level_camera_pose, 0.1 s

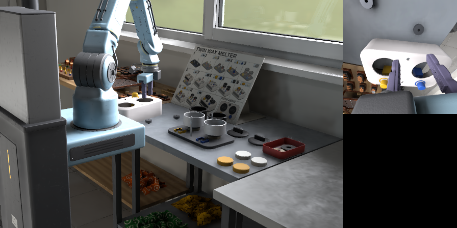R -81 440 1739, 0 100 0, -38 0 -92, 46. Base. Camera 556, 1 29 96, 100 -2 0
R480610685500600500462500408046 B500500500

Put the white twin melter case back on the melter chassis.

R471611692499600500442500419046
